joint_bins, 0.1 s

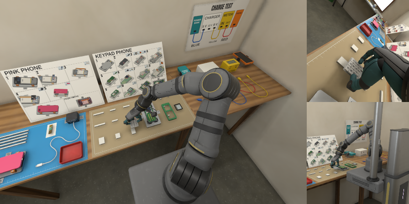R joints 50 46 58 118 -1 36 -90, 399 111 38, -2 0 -100, 1 100 0, 21, tips 14 16 91, 14 62 92, 6 37 53. Torso joints 528. Base. Camera 11 133 692, 59 -21 -78, -33 -94 0

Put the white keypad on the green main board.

136 130 126 122 126 137 121 20 128 128 128 128 128 128 128 128 128 128 128 128 128
